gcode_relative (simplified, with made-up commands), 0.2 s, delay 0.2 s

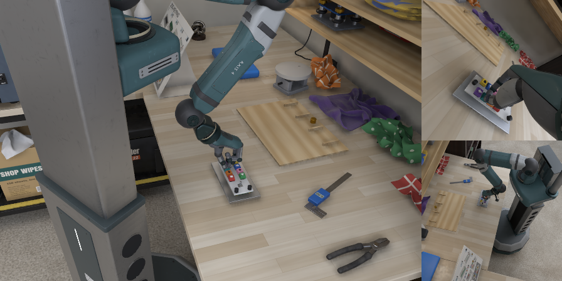R 273 -139 48, 0 0 -100, 80 -59 0, 0, tips 15 40 124, 16 54 124, 6 44 72. Base. Camera -430 -616 761, 64 49 -59, 62 -79 2

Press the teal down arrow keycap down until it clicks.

G91 G1 X9.3 Y13.8 Z0.9 A0.1 B0.1 C3.7 S0.0
M100 (thumb) -0.1 -2.8 1.3
M100 (index) -0.6 2.7 1.3
M100 (middle) 0.0 0.1 -1.5
